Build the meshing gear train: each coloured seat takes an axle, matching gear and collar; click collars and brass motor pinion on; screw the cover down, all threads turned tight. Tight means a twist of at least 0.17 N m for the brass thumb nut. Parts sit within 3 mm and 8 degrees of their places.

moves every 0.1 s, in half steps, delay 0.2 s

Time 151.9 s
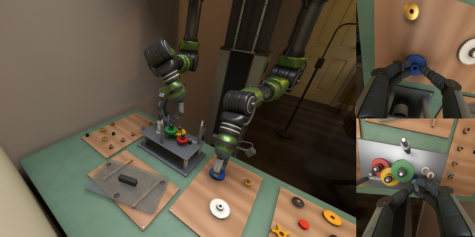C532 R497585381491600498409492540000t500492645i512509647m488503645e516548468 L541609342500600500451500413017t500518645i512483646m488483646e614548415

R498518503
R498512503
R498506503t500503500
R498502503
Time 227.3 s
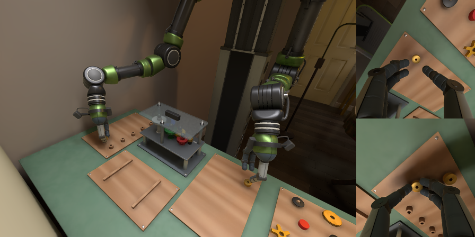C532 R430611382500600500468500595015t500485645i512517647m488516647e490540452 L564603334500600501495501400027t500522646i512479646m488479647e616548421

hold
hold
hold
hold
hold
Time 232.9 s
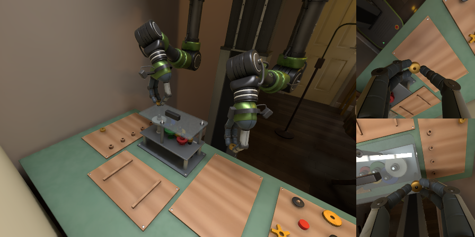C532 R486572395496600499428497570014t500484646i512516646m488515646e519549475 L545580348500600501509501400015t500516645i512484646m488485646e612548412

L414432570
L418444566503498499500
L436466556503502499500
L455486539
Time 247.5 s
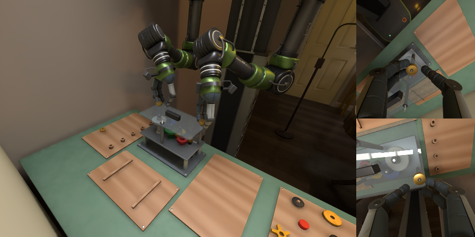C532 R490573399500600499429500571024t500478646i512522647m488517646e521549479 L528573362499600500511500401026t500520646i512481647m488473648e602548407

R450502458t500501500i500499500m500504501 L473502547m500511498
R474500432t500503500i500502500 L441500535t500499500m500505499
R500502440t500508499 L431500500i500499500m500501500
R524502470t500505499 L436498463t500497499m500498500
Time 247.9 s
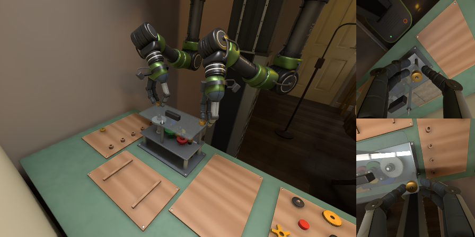C532 R483573394500600500429500571024t500477646i512518646m488518646e517548472 L528574367500600500512500401024t500523646i512481647m488483646e602548408

R538500506 L462500453t500490497
R543500529m500491498 L493498464t500487496
R546502540t500499500m500486497 L522500482t500486496i500504499
R545500542m500483496 L542500494t500486496i500509498
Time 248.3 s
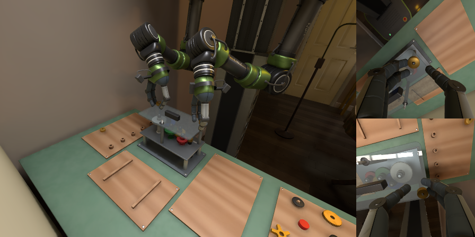C532 R486574392499600500429499571026t500482645i512519646m488531649e517548472 L522573361501600501513500401033t500527647i512473648m488481646e595548405

R529502546t500498501i500497500m500483497 L557502501t500494499i500512498
R496500546m500484496 L566502506t500502501i500515497
R470500524i500492499m500492498 L551502520t500505502i500516497
R464500495i500496499m500503500 L518502540i500509498m500508498
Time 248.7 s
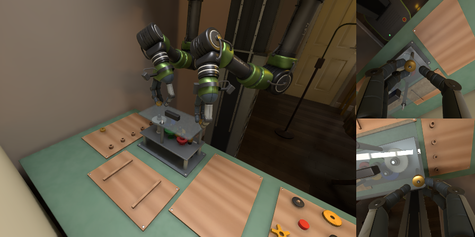C532 R489574399500600499429500571021t500480645i512522647m488514646e521549479 L527573362499600500512501401023t500516644i512478647m488474648e601548407

R475502474i500499500m500506502 L474502545i500499500m500510498
R491502472m500506502 L440500532i500496501m500504499
R499502481i500501500 L431500500i500495501m500501500
R503502490 L436498463
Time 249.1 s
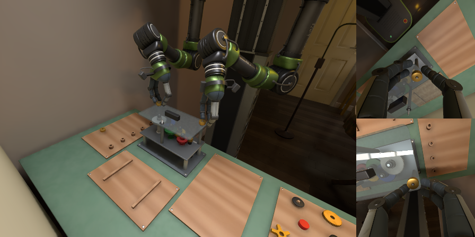C532 R486573397500600500429500571022t500479646i512518647m488517646e520549476 L529574367499600500511500401020t500520646i512485646m488481646e604549408

L462498453t500490498
Rt500499500 L493498464t500487497m500499501
L522500482t500486497
Rt500499500 L541500493t500486496i500509499
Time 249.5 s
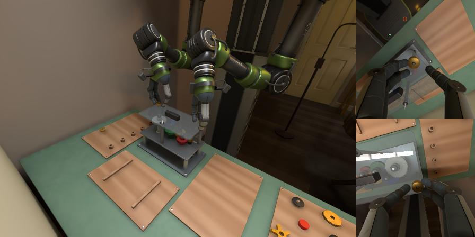C532 R486574395500600500430500571022t500480646i512520647m488519647e519549475 L522573361501600501513500401033t500527647i512473648m488481646e595548405

L555502501t500491497i500513498
L563502504t500501500i500515497
L549502519t500505502i500515497m500502499
L520502541m500508498
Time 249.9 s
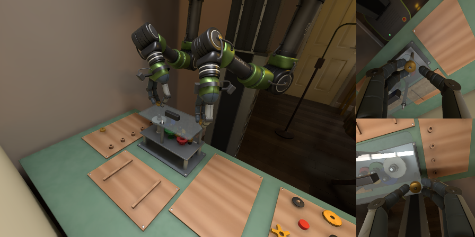C532 R485574396500600499430501571023t500479646i512520647m488519647e518549475 L526573362499600500512501401022t500515644i512475648m488476648e599548406

Rt500501500 L487502543i500499500m500511497
L466500522i500495501
L465498496m500501500
Rt500499500m500498499 L477498484
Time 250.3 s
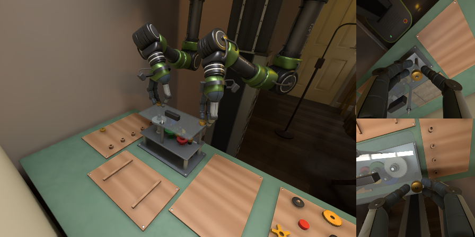C532 R486574395500600500430500571022t500481645i512520647m488521647e519549475 L528574367500600500511500401021t500521646i512484646m488482646e603549408

L484498484
Rm500497499 L496500491
R501500503m500497499 Lt500496498m500499500
Rt500499501
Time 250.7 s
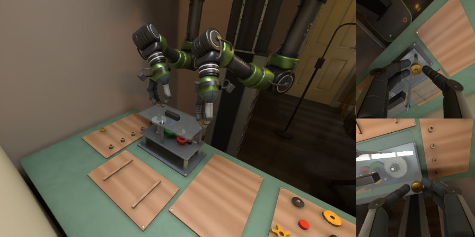C532 R486574395500600500429500571023t500480645i512520647m488520647e519549475 L525574364500600500512500401024t500522646i512481646m488482646e600548407

Lt500496498
Rm500497499
Rm500498500 Lt500498499i500504500m500504500
Rm500501500 Lt500499500
Lt500500501i500505500m500504500
L502500501t500501500i500499500m500505500
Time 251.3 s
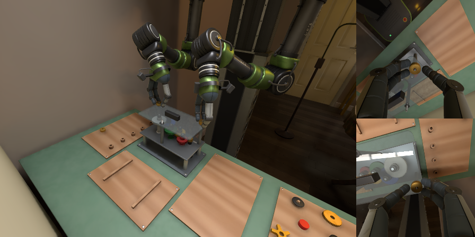C532 R486574395500600500430500571022t500480646i512520647m488518646e519549475 L525574364500600500511500401021t500521645i512483647m488483646e600548407

Lt500494498i500505498m500504498
Lt500480491i500516494m500514494
Lt500468483i500525488m500523488
Lt500474487i500522490m500520491
Lt500478490i500520492m500518492
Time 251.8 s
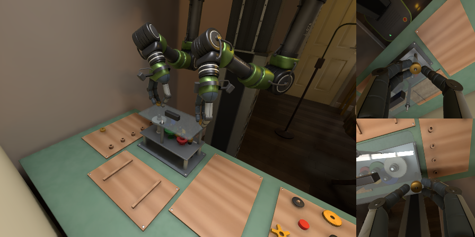C532 R486574395500600500430500571023t500479646i512520647m488519646e519549475 L525574364500600500511500401015t500518644i512485646m488487646e600548407

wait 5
L502498501500502500500
Rt500500499 L502498501500516500500
L503498499500532500500
L504498500499544502500
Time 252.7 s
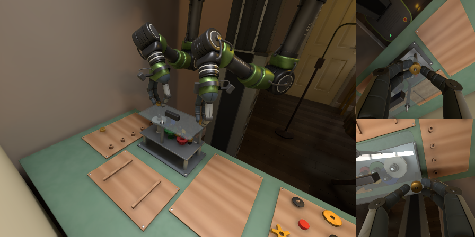C532 R486574395500600500430500571023t500480646i512520647m488519646e519549475 L525574364500600501509501400013t500517644i512486646m488487645e600548407

L504498500497548501500t500475487i500523489m500521490
L504498500497550501500t500472485i500526487m500523489
Rt500501501 L504500500499552502500t500469482i500528485m500526487
Rm500501501 L505498499499552502500
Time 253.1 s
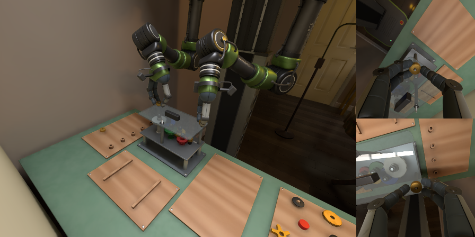C532 R486574395500600500430500571023t500479645i512519647m488519646e519549475 L525574364500600500485500401013t500516643i512486646m488488645e604549408

L505498499499552502500
L504498498498552499500
Rm500499500 L504498498498554499500
L504498498499554502500
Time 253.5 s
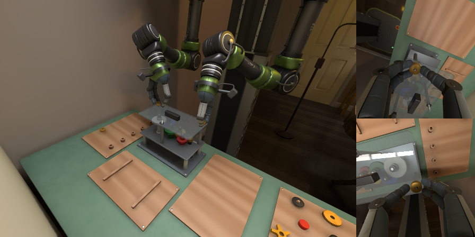C532 R486574395500600500430500571023t500480646i512520647m488520647e519549475 L525574364500600501458501409012t500516643i512486646m488488645e608549409

L505498496499552502500
L505498496499542502500
L506498494497532501500i500530484m500522488
L506498494497524501500
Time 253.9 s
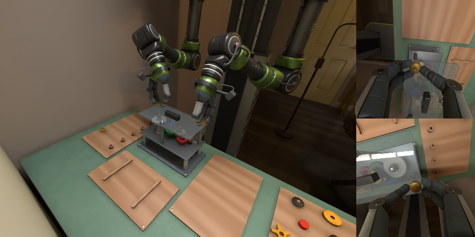C532 R486574396500600499430500571022t500480646i512520647m488519647e519549475 L525574364500600501437501423011t500516643i512485646m488490645e610549410

L506498494499520502500
L506498494500520500500
L506498494500518500500
L507498492497514501500
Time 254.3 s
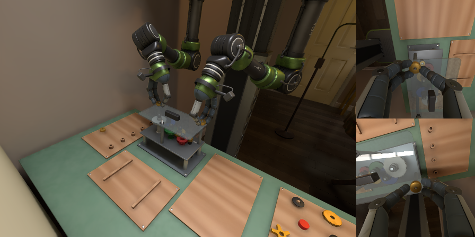C532 R486574396500600499430500571022t500480646i512520647m488519647e519549475 L524574365500600501426500432011t500516643i512485646m488490645e611549411

hold
hold
hold
hold
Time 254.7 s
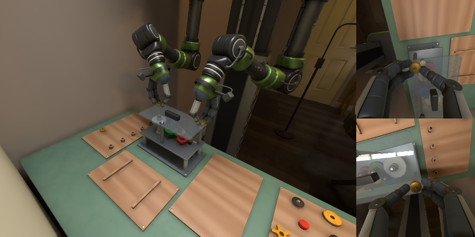C532 R486574396500600499430500571022t500480646i512520647m488519647e519549475 L524574365500600500423500436011t500516643i512484646m488490645e611549411

Rt500506500i500495500m500494500 L507498492500502500500
hold
Rt500501500i500495500m500498500 Lt500470483i500532483m500521489
R503504499t500503499i500499500m500499500
Rt500514494i500490496m500489496
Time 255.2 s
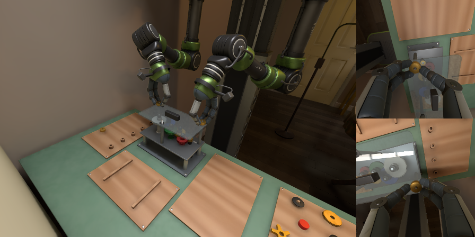C532 R486573395500600499430501571017t500481646i512516647m488516647e519549475 L524574365500600501423500436011t500516643i512484646m488491645e611549411

Rt500526488i500482492m500481492
Rt500531483i500477489m500476489
Rt500531482i500477489m500477488
Ri500477489m500476489
Rt500531482i500476488m500476488
Rt500532481i500475488m500475487
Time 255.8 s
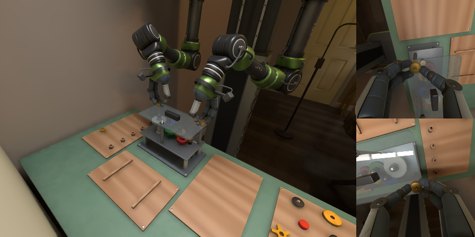C532 R486574395500600500429500571012t500484645i512514646m488513646e519549475 L524574365500600501423500436011t500516643i512484646m488491645e611549411

Rm500474487
R503500502500510500500
R503500502500524500500
R503500502500538500500
R503500502500548500500
R503500502500546500500
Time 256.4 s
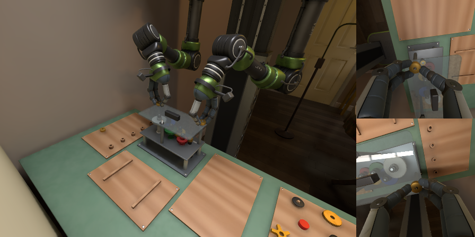C532 R486574395500600500434500575012t500484644i512514646m488513646e519549476 L524574365500600501423500436011t500516643i512484646m488490645e611549411

R503500502500538500500
R503500502500528500500
R503500502500522500500
R503500502500520500500
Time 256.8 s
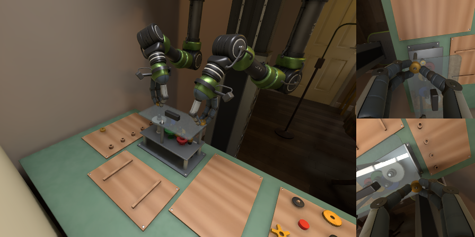C532 R486574395500600500451500587012t500484644i512514646m488512646e521549478 L524574365500600501423500436011t500516643i512484646m488490645e611549411

R503500502500520500500i500474487m500476488
R503500502500520500500 Lt500471484i500533482
R503500502500520500500
R503500502500520500500
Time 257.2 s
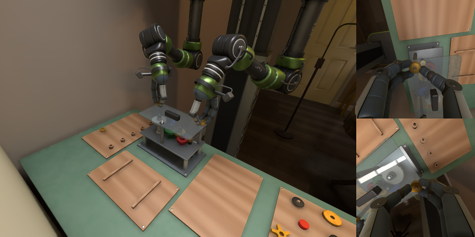C532 R486574395500600500462500592012t500484644i512514646m488512646e522549480 L524574365500600501423500436011t500516643i512484646m488490645e611549411

R503500502500520500500
R503500502500520500500
R503500502500520500500
R505500503500518500500
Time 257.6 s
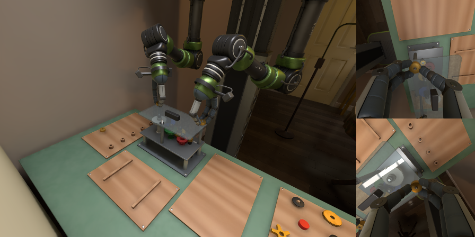C532 R486574395500600500471500596012t500484644i512514646m488512646e523548481 L524574365500600501423500436011t500516643i512484646m488490645e611549411

R505500503500520500500
R506500501500520500500
R506500501502520501500
R506500501500520500500t500532482i500476488
